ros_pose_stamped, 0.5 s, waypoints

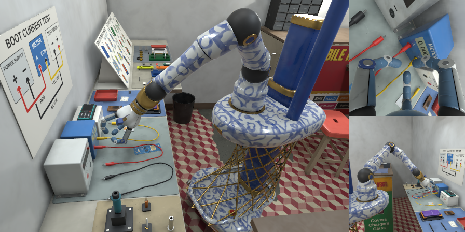R 660 -39 77, 66 -17 -73, 13 -94 33, 26, tips 0 -21 132, 18 11 133, -18 10 133. Base. Camera 742 639 622, -37 -74 -56, -91 42 5
pose: {position: {x: 0.6598, y: -0.0395, z: 0.0774}, orientation: {x: 0.923, y: 0.119, z: 0.341, w: 0.136}}
gripper: {position: 0.0262}
thumb: {thumb_x: 0.0000, thumb_y: -0.0212, thumb_z: 0.1321}
index: {index_x: 0.0182, index_y: 0.0105, index_z: 0.1327}
middle: {middle_x: -0.0182, middle_y: 0.0105, middle_z: 0.1327}
base: {forward: 0.0000, left: 0.0000, turn_left: 0.000}

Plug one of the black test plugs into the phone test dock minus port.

pose: {position: {x: 0.6577, y: 0.0609, z: 0.0701}, orientation: {x: 0.906, y: 0.277, z: 0.312, w: 0.067}}
gripper: {position: 0.0267}
thumb: {thumb_x: 0.0000, thumb_y: -0.0213, thumb_z: 0.1320}
index: {index_x: 0.0181, index_y: 0.0100, index_z: 0.1328}
middle: {middle_x: -0.0183, middle_y: 0.0105, middle_z: 0.1327}
base: {forward: 0.0001, left: -0.0001, turn_left: 0.000}
